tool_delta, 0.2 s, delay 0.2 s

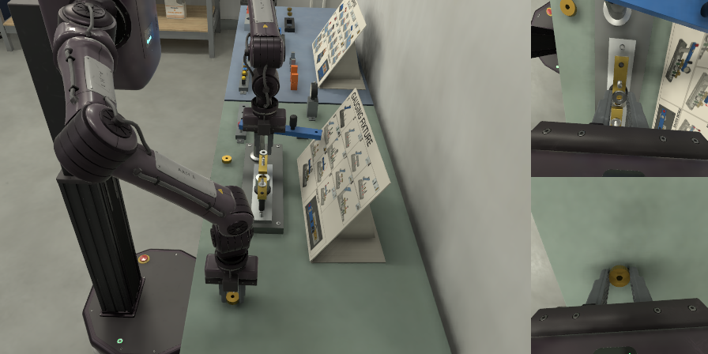R -53 878 629, 0 100 0, 100 0 -3, 29. L 14 743 1014, 0 100 1, 100 0 -2, 21. Base. Camera 1754, 2 64 77, 100 -3 0

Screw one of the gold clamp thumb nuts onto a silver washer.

R501500500500500500473 L497500509500499500479 B500500500
